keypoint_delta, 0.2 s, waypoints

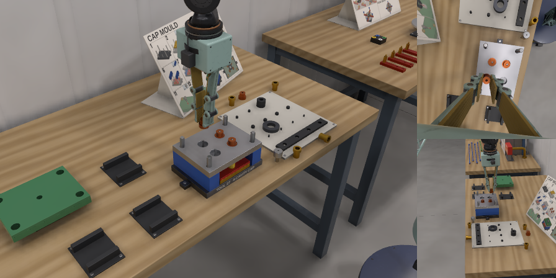R -9 617 938, 0 100 1, 66 1 -75, 20. Camera 780, 0 60 80, 100 0 0

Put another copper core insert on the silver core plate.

R497516484512501482486500511
